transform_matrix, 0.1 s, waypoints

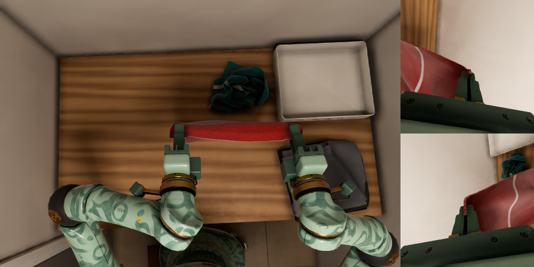R 605 -95 1332, 85 23 -46, -46 -8 -89, 3. L 560 152 1339, 86 19 -47, 46 10 88, 3. Base. Camera 468 87 2025, 14 3 -99, 19 -98 0
right matrix: 0.246 -0.458 0.855 0.605 -0.969 -0.084 0.234 -0.095 -0.035 -0.885 -0.464 1.332; gripper: 0.003
left matrix: -0.211 0.456 0.865 0.560 0.977 0.102 0.185 0.152 -0.004 0.884 -0.467 1.339; gripper: 0.003
base: 0.000 0.000 0.000

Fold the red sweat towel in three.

right matrix: 0.246 -0.467 0.849 0.607 -0.969 -0.097 0.228 -0.088 -0.024 -0.879 -0.477 1.330; gripper: 0.000
left matrix: -0.208 0.458 0.864 0.562 0.978 0.103 0.181 0.158 -0.006 0.883 -0.469 1.337; gripper: 0.000
base: -0.002 -0.021 0.046
